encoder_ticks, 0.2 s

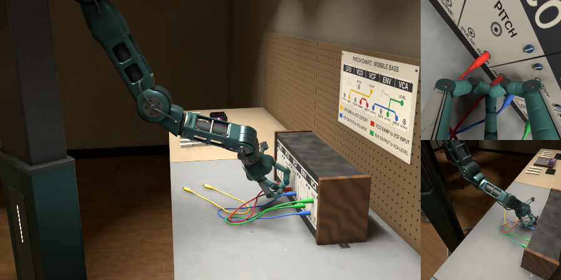R joints 39 18 55 45 -63 29, 522 -252 48, 57 -35 -74, -25 -94 25, 1, tips 0 -10 136, 4 3 132, -9 5 136. Torso joints 821. Base. Camera -482 -1096 576, 62 73 -27, 76 -65 -2
2491,2258,2670,2563,1331,2374,1,0,-10,136,4,3,132,-9,5,136,821,0,0,2048

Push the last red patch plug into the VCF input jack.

2489,2319,2572,2581,1371,2336,9,0,8,122,-13,-7,116,13,-8,114,821,0,0,2048
